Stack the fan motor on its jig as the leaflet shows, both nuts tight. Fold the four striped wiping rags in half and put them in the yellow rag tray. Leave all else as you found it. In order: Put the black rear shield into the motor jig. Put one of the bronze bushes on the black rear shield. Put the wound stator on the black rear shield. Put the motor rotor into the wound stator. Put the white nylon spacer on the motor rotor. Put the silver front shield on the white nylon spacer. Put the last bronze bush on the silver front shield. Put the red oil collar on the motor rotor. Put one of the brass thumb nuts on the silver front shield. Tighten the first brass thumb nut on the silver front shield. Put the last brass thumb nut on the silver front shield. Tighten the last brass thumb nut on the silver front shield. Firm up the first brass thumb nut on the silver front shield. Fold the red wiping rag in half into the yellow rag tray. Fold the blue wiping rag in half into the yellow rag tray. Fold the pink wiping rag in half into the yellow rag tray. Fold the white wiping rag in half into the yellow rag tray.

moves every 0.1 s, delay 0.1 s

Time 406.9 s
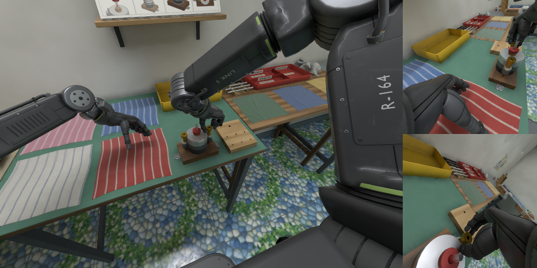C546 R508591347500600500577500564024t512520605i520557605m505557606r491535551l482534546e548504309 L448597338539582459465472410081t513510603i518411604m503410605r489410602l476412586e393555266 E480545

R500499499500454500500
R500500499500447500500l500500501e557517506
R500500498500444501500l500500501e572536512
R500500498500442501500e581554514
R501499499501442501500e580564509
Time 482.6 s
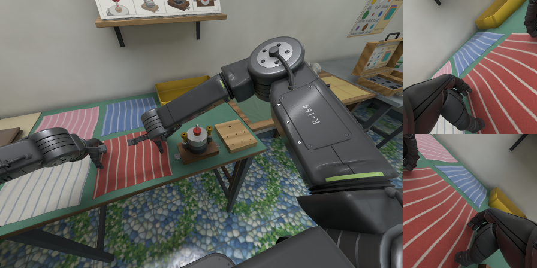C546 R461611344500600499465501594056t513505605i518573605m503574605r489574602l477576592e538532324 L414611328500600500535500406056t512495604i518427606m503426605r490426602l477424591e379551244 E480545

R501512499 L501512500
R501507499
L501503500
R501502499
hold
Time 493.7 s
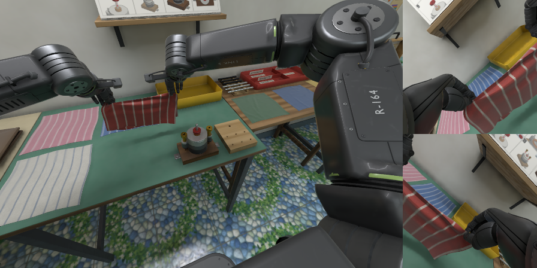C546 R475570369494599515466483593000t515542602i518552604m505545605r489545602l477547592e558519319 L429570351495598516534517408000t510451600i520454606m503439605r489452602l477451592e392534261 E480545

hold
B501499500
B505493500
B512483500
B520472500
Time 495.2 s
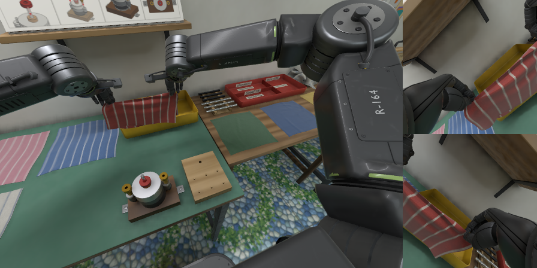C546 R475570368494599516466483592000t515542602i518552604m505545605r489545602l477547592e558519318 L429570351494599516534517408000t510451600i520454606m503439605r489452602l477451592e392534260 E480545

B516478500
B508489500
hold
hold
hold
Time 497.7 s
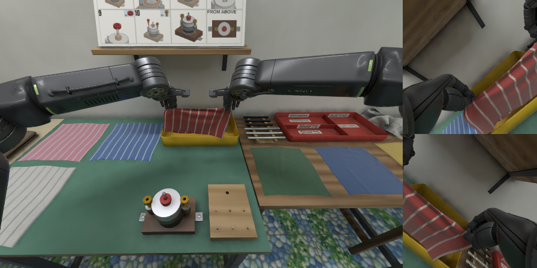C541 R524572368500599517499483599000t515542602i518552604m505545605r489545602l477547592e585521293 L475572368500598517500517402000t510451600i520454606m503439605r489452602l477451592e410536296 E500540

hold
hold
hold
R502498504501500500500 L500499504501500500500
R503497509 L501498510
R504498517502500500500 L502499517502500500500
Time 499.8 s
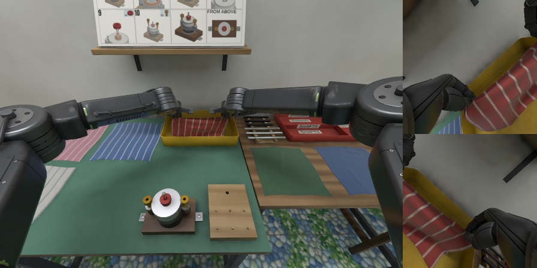C541 R525594386500597522499478597000t515542602i518552604m505545605r489545602l477547592e579535302 L476594385500597522500522403000t510451600i520454606m503439605r489452602l477451592e419548302 E500540

R501519522503500500500 L499520522502500500500
R501519522 L498520522503500500500
R501519522 L498520522
R501520522502501500500 L498520522
R501519522 L499520522
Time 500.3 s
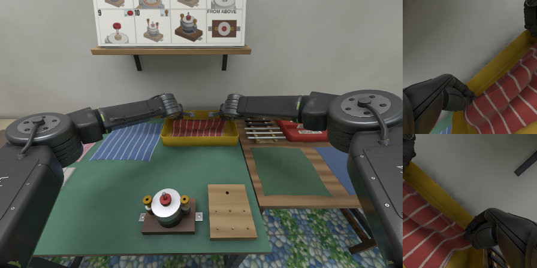C541 R525602394500597524499476597000t515542602i518552604m505545605r489545602l477547592e573543305 L476602394500597524501524403000t510451600i520454606m503439605r489452602l477451592e424554305 E500540

R501520522502500500500 L499520522e526515507
R500520522 L499520522e528515506
R501519521 L498519521e529514505
R501515518 L498516518
R501512514 L498513513
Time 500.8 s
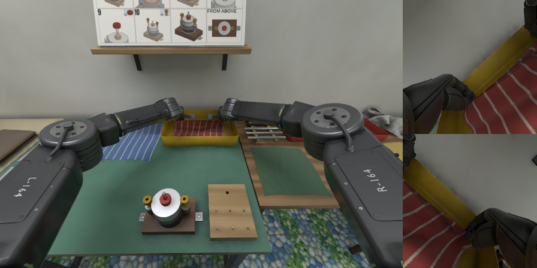C541 R525609402500597525499475597000t515542602i518552604m505545605r489545602l477547592e565551308 L476609402500597525500525403000t510451600i520454606m503439605r489452602l477451592e433559307 E500540

Re487519502 L498508508502499501500e516509502
R501503503501501500500
hold
L499499499
L499499498500500500500
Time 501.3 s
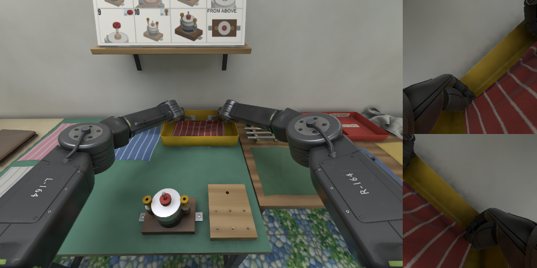C541 R525613407500597526499474597000t515542602i518552604m505545605r489545602l477547592e561556309 L476613407500597526501526403000t510451600i520454606m503439605r489452602l477451592e438562308 E500540

hold
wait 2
Rt500510494i499494498m499497498r500504501l499504500 Lt505494497i497511495m500504499r500497501l499496500
Rt498491501i499502500m499507500r500510501l499509500 Lt504515503i498497499m500502500r500492501l500492500
Rt497478503i500508501m499514500r500511500l500511500 Lt504525504i499487499m500500501r500488500l500488500
Rt497475503i500509501m500516500l500509500 Lt504532504i499484499r500491499l500490500
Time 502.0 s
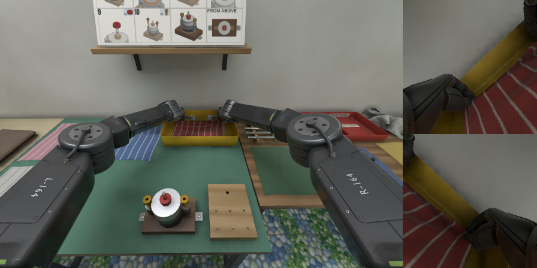C541 R525613407500597526499474597000t515541602i518552604m504546605r489547602l477549592e561556309 L476613407500597526501526403000t509451600i519454606m503439605r489450602l477449592e438562308 E500540

Rt498480502r500508500l501508500 Lt505531502i498484499r500494499
R500499498t499492500i500503500m500504500 Lt501514501i499493500l500497500
Rt500498500r500504500 Lt500504500i500499500
L500498499
R500495499 L500494499t499499500
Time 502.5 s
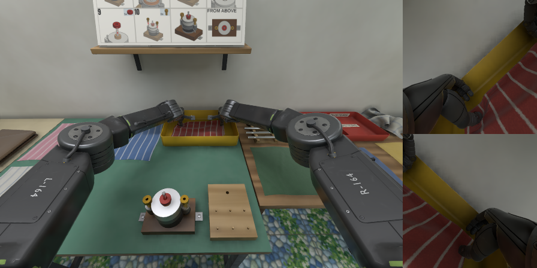C541 R526613407500597526499474597031t512518604i518561605m503561605r489561602l477562592e561556309 L476613407500597526501526403033t513484604i517438605m503439606r489439602l477438592e438562308 E500540

R500489499 L500489499
R500481499 L500481499t499499500
R500474498 L500475498
R500471495 L500471495
R500471491499500500500 L500471491
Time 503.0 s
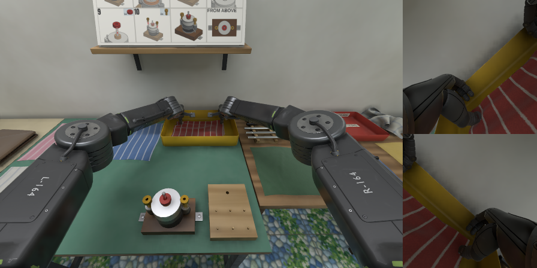C541 R525609407500597526499474597031t512517604i518561605m503561605r489561602l477562592e562554309 L476608407500597526501526403031t512483604i518439605m503439606r489439602l477437592e438559308 E500540

R500472486 L500472487499500500500
R501474482 L500474483
R500475480499500500500 L500476480498500500500
R501476479498500500500 L500477478498500500500
R501477478 L500477478498500500500
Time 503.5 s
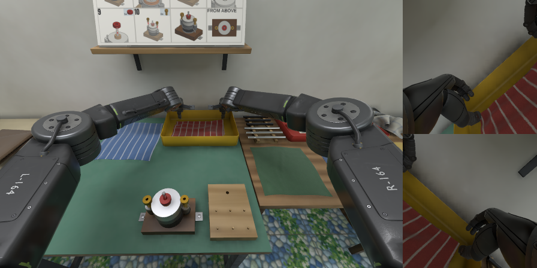C541 R525598403500597525499475597031t512517604i518561605m503561605r489561602l477562592e567546307 L476598403500597525501525403031t512483604i518439605m503439606r489439602l477437592e432553307 E500540

R500478478498500500500 L500478478498500500500
R500481481498500500500 L500481481498500500500e489487496
R500485485 L500485485e492487496
R500491490 L500490490e496493498
Le499496499
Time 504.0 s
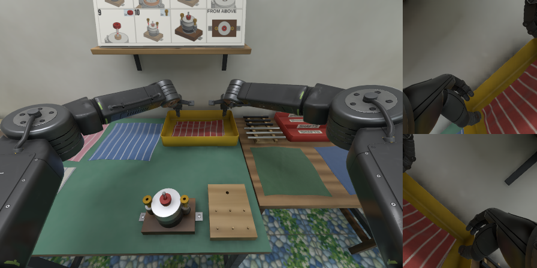C541 R526591396500597523499477597031t512517604i518561605m503561605r489561602l477562592e573539305 L476591395500597523501523403031t512483604i518439605m503439606r489439602l477437592e426548305 E500540

hold
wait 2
L500499499
hold
R500501500t500506500i500496500m500496500r500495500l500496500
R499504502501500500500
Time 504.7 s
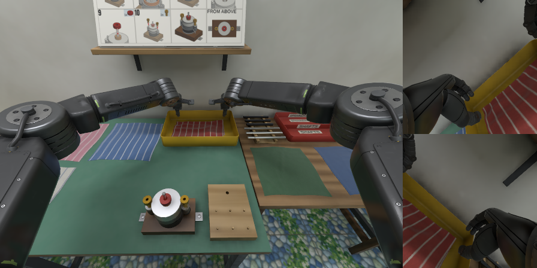C541 R526590395500597523499477597031t512517604i518561605m503561605r489561602l477562592e574538304 L476590394500597523501523403031t512483604i518439605m503439606r489439602l477437592e425547305 E500540

R498509504503500500500i500496500m500495500r500495500
R496514506504500500500t500504500i500496500m500495500r500495500l500496500
R496518508505500500500t500504500i500496500m500496500r500495500l500495500
R495520509506500500500i500496500m500495500r500495500l500495500
R495521510506500500500t500504500i500496500m500495500r500495500l500494500
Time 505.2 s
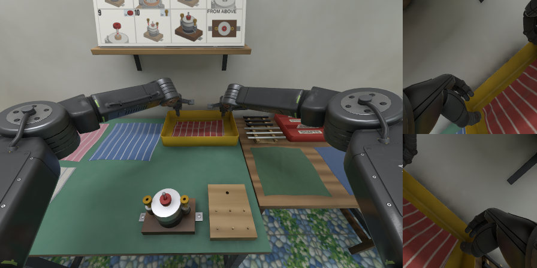C541 R524595397500596526499474596016t513525604i518555605m503554605r489553602l477555592e573541305 L476590394500597523501523403031t512483604i518439605m503439606r489439602l477437592e425547305 E500540

R495521510506500500500t500504500i500496500m500495500r500495500l500494500
R495522509505500500500t500504500i500495500m500495500r500495500l500494500
R496523508505500500500t500504500i500495500m500495500r500495500l500494500
R497523507t500504500i500495500m500495500r500495500l500495500
R499524505t500504500i500495500m500495500r500496500
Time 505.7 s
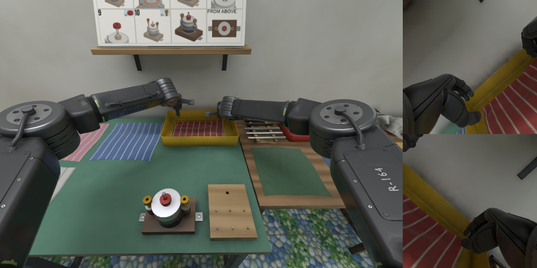C541 R523603402500594533499467594004t513531604i518548605m503546605r489546602l477547592e569548307 L476590394500597523501523403031t512483604i518439605m503439606r489439602l477437592e425547305 E500540

R499521503t500505500i500495500
R500518502t500505500i500496500
R500513501t500505498i500497499m500499499
R500509500t501510496i499494497m500497498
R500506499i499494498m500497499
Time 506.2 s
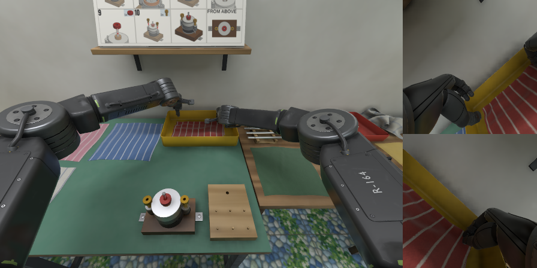C541 R522611403500594534500466594000t513535604i518544606m503542605r489542602l477544592e566553308 L476590394500597523501523403031t512483604i518439605m503439606r489439602l477437592e425547305 E500540

R500505498t500504499i500496499m500499500
R501506498i500496499m500499500
R501506498
R501506499
R500505499m500498500r500497500l500498500
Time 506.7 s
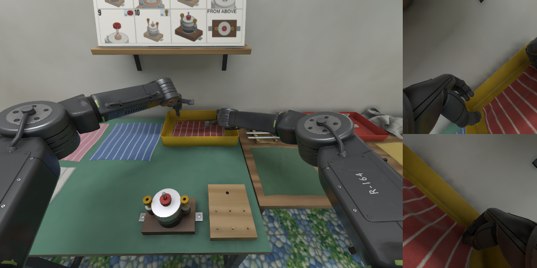C541 R522613403500594534499466594000t512535604i518543606m503541605r489542602l477544592e566555308 L476590394500597523501523403031t512483604i518439605m503439606r489439602l477437592e425547305 E500540

Rt501510497i500494498m500497499r500496500l500496500
Rt502515494i499491496m501495498
Rt502515494
hold
hold
R500499500
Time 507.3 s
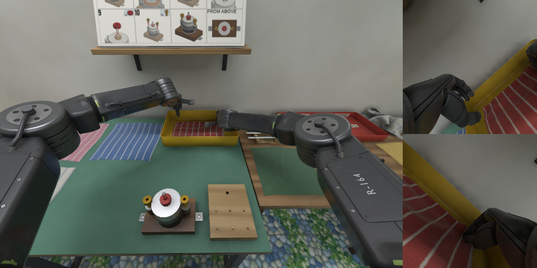C541 R522615403500594534500466594000t512538604i517543606m504540605r489538602l477540592e565556308 L476590394500597523501523403031t512483604i518439605m503439606r489439602l477437592e425547305 E500540

R500499501
R500499503
R500499505
R500499506
R500499506
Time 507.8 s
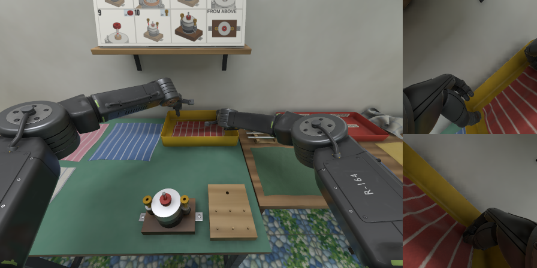C541 R522614405500594534500466594000t512538604i517543606m504540605r489538602l477540592e564557308 L476590394500597523501523403031t512483604i518439605m503439606r489439602l477437592e425547305 E500540

R501499505
R501499504
hold
R500499500
hold
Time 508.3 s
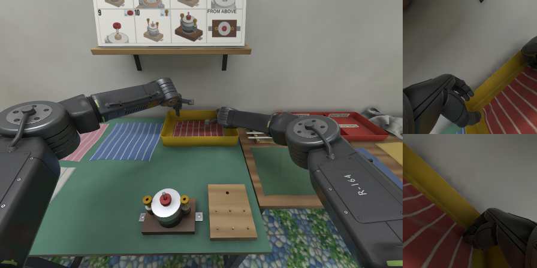C541 R522614407500594534500466594000t512538604i517543606m504540605r489538602l477540592e561558309 L476590394500597523501523403031t512483604i518439605m503439606r489439602l477437592e425547305 E500540

hold
hold
hold
R500499497
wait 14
R500494498499500500500
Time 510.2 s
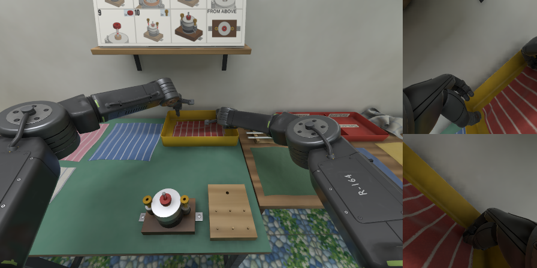C541 R522615407500594534499466594000t512538604i517543606m504540605r489538602l477540592e561558309 L476590394500597523501523403031t512483604i518439605m503439606r489439602l477437592e425547305 E500540

R500488497498500500500
R501481495494500500500
R501478491491500500500
R502481484487500500500
R502487477484500500500
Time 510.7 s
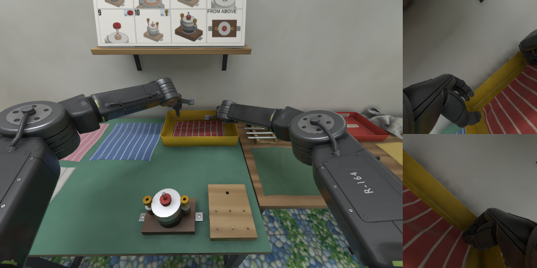C541 R522609406500596528500472596000t512538604i517543606m504540605r489538602l477540592e562555309 L476590394500597523501523403031t512483604i518439605m503439606r489439602l477437592e425547305 E500540

R502492472482500500500t502509497i500493498m500498499r500504500l500503500
R502495470481500500500t501502499i500497499m499500499
R502496469481499500500t500501499i500497499m499500500
R502497468481499500500t500500499i500497499m499500500l500502500
R502500468483499500500t500502499
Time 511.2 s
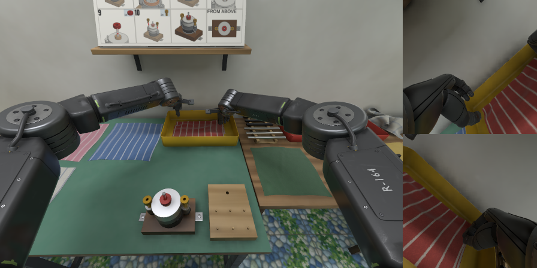C541 R523607395500600506500494600000t512535604i518542605m503541605r489542602l477543592e566549308 L476590394500597523501523403031t512483604i518439605m503439606r489439602l477437592e425547305 E500540

R502502468484500500500t501504499
R502505470486500500500m501500500
R502508472487500500500
R501511478
R501512486494500500500
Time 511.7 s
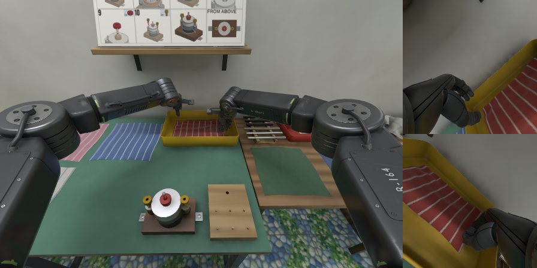C541 R524609383500599486499514599000t512535604i518542605m504541605r489542602l477544592e570547307 L476590394500597523501523403031t512483604i518439605m503439606r489439602l477437592e425547305 E500540

Rm500499499
R501505496
Rt500503498
R500500498
hold
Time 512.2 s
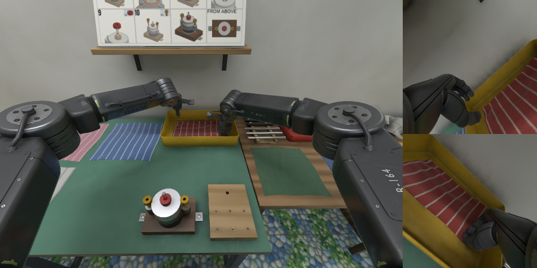C541 R524612381500598483499517598000t512535604i518542605m504541605r489542602l477544592e571548307 L476590394500597523501523403031t512483604i518439605m503439606r489439602l477437592e425547305 E500540

Rt500504499
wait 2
R500500499
R501502499
R501504499
R501505500
R501506500
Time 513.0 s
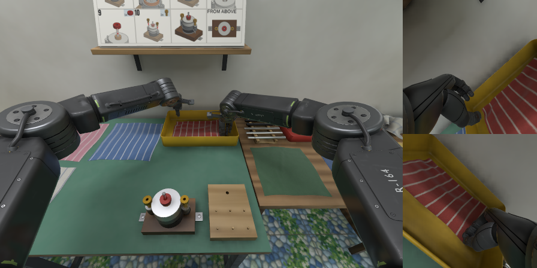C541 R524612381500598483499517598000t512535604i518542605m504541605r489542602l477544592e571549307 L476590394500597523501523403031t512483604i518439605m503439606r489439602l477437592e425547305 E500540

R500507500
R500506499
R500504499
R500502499
Rm500497500r500498500l500499500
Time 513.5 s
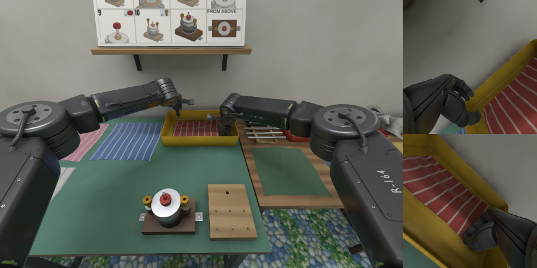C541 R524615381500598482499517598000t512535604i518542605m504541605r489542602l477544592e571550307 L476590394500597523501523403031t512483604i518439605m503439606r489439602l477437592e425547305 E500540

Rt501509497i500496498m500496499r500496500l500496500
Rt502515494i499493497m500495498
Ri499493497
Rt502515494
hold
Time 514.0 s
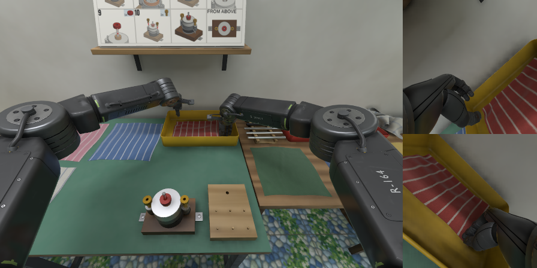C541 R524615381500598483499517598000t511537604i518540605m503540605r489538602l477540592e570550307 L476590394500597523501523403031t512483604i518439605m503439606r489439602l477437592e425547305 E500540

R501499499t503515495i499494497
R501499501m501496498
R501499502i499493497
R500499504t503515494m501495498
R500499505
R500500505t503515494i498493497
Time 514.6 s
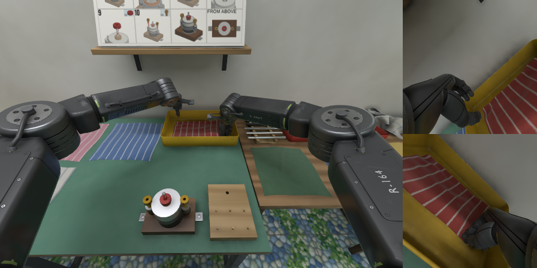C541 R524615382500598483499517598000t511538604i519540605m503540606r489538602l477540592e570551307 L476590394500597523501523403031t512483604i518439605m503439606r489439602l477437592e425547305 E500540

R500500505m501494497
R500500506
R500499506t503516494
R501499506i499492497
R501499505
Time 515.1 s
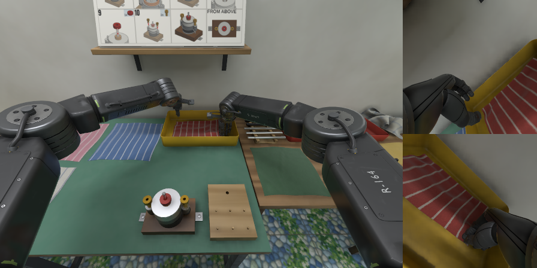C541 R524615385500598482499518598000t511538604i518540605m503540606r489538602l477540592e567552308 L476590394500597523501523403031t512483604i518439605m503439606r489439602l477437592e425547305 E500540

R501500504
hold
R500500501t503515494
hold
hold
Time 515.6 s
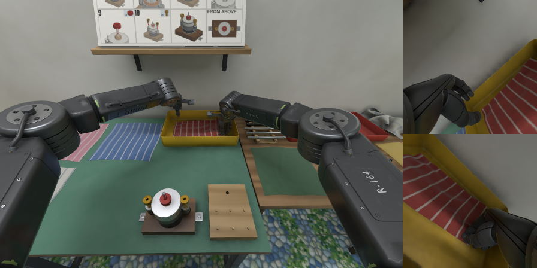C541 R524615387500598483499517598000t511539604i519540605m503540606r489538602l477540592e565553308 L476590394500597523501523403031t512483604i518439605m503439606r489439602l477437592e425547305 E500540

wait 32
R500499499
R500499501
R501499502
R501500503
R501500503
R501500503
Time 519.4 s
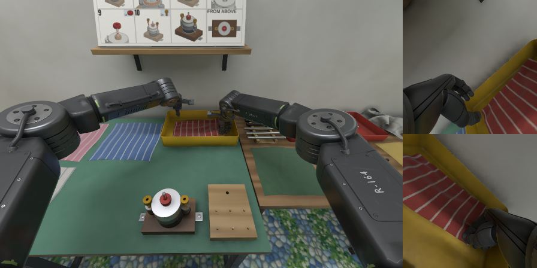C541 R525615388500598482499518598000t511539604i519540605m503540606r489538602l477540592e564553308 L476590394500597523501523403031t512483604i518439605m503439606r489439602l477437592e425547305 E500540

hold
R500499500
R500495499501500500500
R500489499502500500500
R500482499503500500500
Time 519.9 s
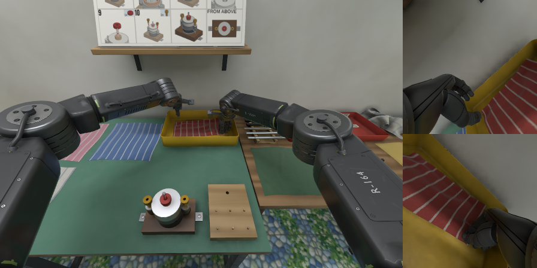C541 R525615389500598483499517598000t511539604i519540605m503540606r489538602l477540592e563554309 L476590394500597523501523403031t512483604i518439605m503439606r489439602l477437592e425547305 E500540

R500477499505500500500
R501473500507500500500
R501472502509500500500
R501472504510500500500t501498500i499501500m500502499r500504500l500504500
R501472505511500500500i499502501m500502500
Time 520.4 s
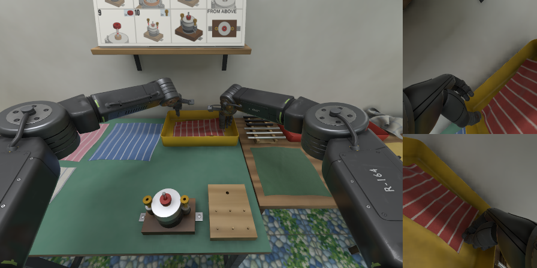C541 R525607389500599490499510599000t511539604i519540605m503540606r489538602l477540592e567549308 L476590394500597523501523403031t512483604i518439605m503439606r489439602l477437592e425547305 E500540

R502472505511500500500
R502472505511500500500i500501500
R502472505511500500500t500502499i500499500
R501474505511500500500m500500499e505487496
R501477504510500500500e503487497
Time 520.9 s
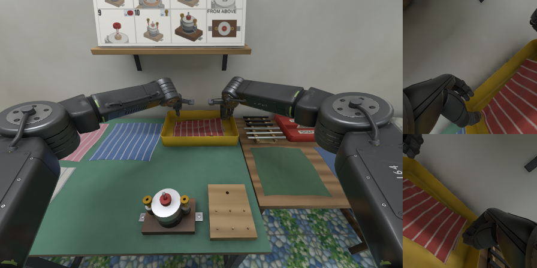C541 R525596392500600504499496600000t511536604i518542605m503542606r489542602l477544592e570543306 L476590394500597523501523403031t512483604i518439605m503439606r489439602l477437592e425547305 E500540

R501482503508500500500t501503499m500499499
Rt501503499i500498499
R500494500t501504499
Ri500497499
hold
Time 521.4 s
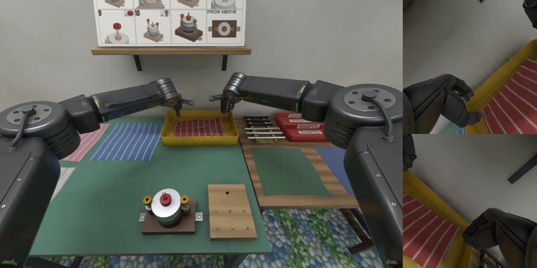C541 R525590394500599514499486599000t512537604i519543606m503542605r489542602l477544592e572539305 L476590394500597523501523403031t512483604i518439605m503439606r489439602l477437592e425547305 E500540

hold
R500500493t500500499i500499500m500501500r500502500l500502500 L500500493499500500500t500506500i500494500m500494499r500493500l500494500
R500501486t500489501i500509502m500510501r499512501l499509501 L499501486498500500500m500493499l500493500
R499502477t500477501i500521501m499524502r500520501l499521501 L498502478497500500500
R498503469t500474500i500523500m500524500r500522500l499522500 L498503471496500500500m500497500
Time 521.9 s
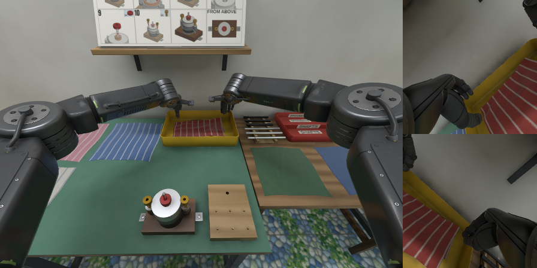C541 R525590392500599514499486599001t512533604i519546607m503547606r489548603l476549593e573538304 L476590392500598522501522402040t512487604i518434605m503434605r489433602l477432592e424547304 E500540

R498504465i500518499l501516499 L498504467495500500500
R497504464t500490499i499510498r501508499l502508498 L498504466495500500500
R498504468 L498504471495500500500
R499504474t501500501i498501499 L498503477496500500500
R499502483r500501500l500501500 L500502485
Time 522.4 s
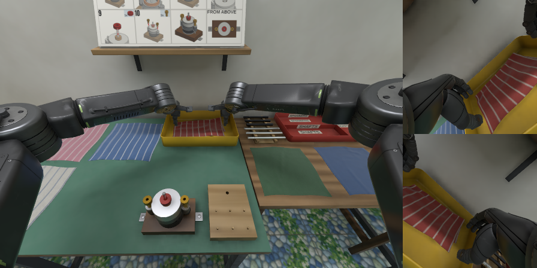C541 R525592380500599515499485599045t512510604i518568606m503568606r490567602l477569592e580535302 L475592381500599516501516401043t512488604i518433605m503432605r489432602l477430592e417546302 E500540

L500500491498500500500
hold
L500499498
hold
hold
hold
